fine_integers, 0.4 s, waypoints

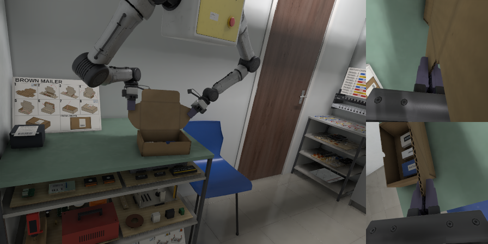R 152 -175 982, 18 70 -69, 85 -47 -26, 2. L 303 123 1008, -24 11 -97, -88 41 26, 2. Base. Camera -653 741 1332, 65 -70 -31, -70 -71 13
15166,-17472,98199,-21757,-11308,-6933,226,30339,12282,100787,16042,-25139,-3312,232,0,0,0

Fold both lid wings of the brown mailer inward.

14462,-16836,98421,-22948,-10068,-7198,0,29539,12383,100992,17935,-24074,-3405,0,-1,0,3
